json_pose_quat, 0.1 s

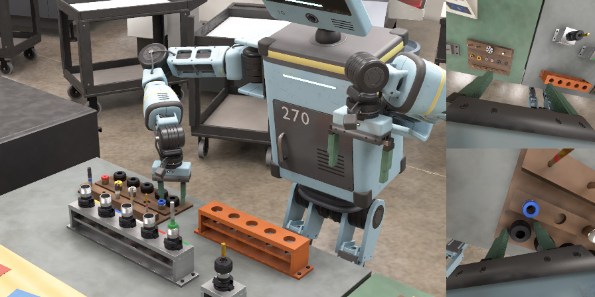R 305 -343 24, 0 -1 -100, 58 -82 0, 53. L 457 357 401, 0 0 -100, 0 -100 0, 110. Base. Camera 1644 998 1021, -70 -59 -40, -65 76 0
{"right": {"position": [0.305, -0.343, 0.024], "rotation": [0.003, 0.953, 0.302, -0.003], "gripper": 0.053}, "left": {"position": [0.457, 0.357, 0.401], "rotation": [0.000, 1.000, 0.000, 0.000], "gripper": 0.110}, "base": [0.000, 0.000, 0.000]}

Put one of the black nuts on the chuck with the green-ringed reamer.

{"right": {"position": [0.306, -0.343, 0.025], "rotation": [0.003, 0.955, 0.298, -0.003], "gripper": 0.013}}
